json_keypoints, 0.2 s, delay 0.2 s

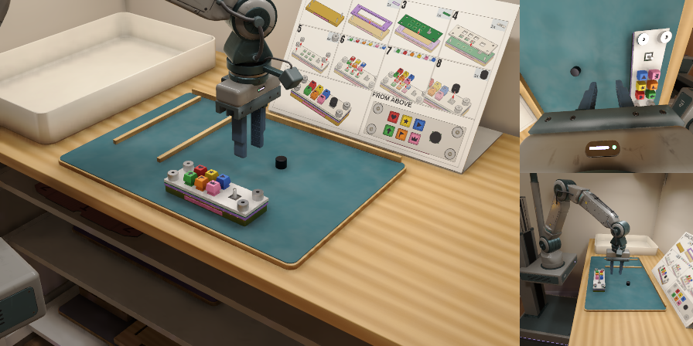R 523 -217 859, -1 1 -100, -99 -17 1, 34. Camera -167 -991 1428, 58 63 -52, 73 -68 0
{"arm": {"points": [524.2, -218.2, 979.4, 549.5, -212.9, 859.2, 496.3, -222.0, 859.7]}}

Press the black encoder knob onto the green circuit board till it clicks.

{"arm": {"points": [592.9, -223.0, 952.9, 618.7, -217.8, 832.8, 565.5, -227.0, 833.1]}}
